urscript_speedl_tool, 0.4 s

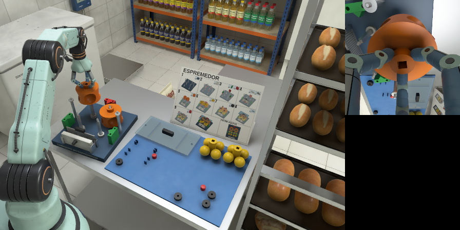R -414 783 1117, 0 100 0, 86 0 50, 29, tips 0 -22 145, 19 11 145, -21 12 145. Base. Camera 1022, 0 66 75, 100 -1 0

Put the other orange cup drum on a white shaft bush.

speedl(in_tool([0.002, -0.002, 0.036, 0.02, 0.01, -0.02]), a=5)
rq_move(230)
set_thumb([0.000, 0.000, 0.000])
set_index([0.000, 0.000, 0.000])
set_middle([0.000, 0.000, 0.000])
set_base([0.000, 0.000, 0.000])
